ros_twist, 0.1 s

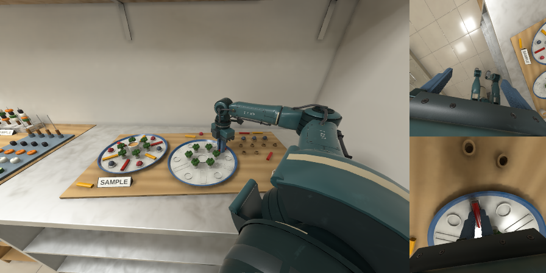R 374 -516 35, -1 0 -100, -96 29 1, 13. L 507 223 369, 0 0 -100, 0 -100 0, 110. Base. Head -49 32. Camera 88 -68 427, 56 -64 -52, -75 -66 0

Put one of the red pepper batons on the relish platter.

right_twist: {linear: {x: 0.000, y: 0.000, z: 0.000}, angular: {x: 0.00, y: 0.00, z: 0.00}}
right_gripper: {position: 0.012}
left_twist: {linear: {x: 0.000, y: 0.000, z: 0.000}, angular: {x: 0.00, y: 0.00, z: 0.00}}
left_gripper: {position: 0.110}
cmd_vel: {linear: {x: 0.000, y: 0.000}, angular: {z: 0.00}}
head: {pan: 0.00, tilt: 0.00}
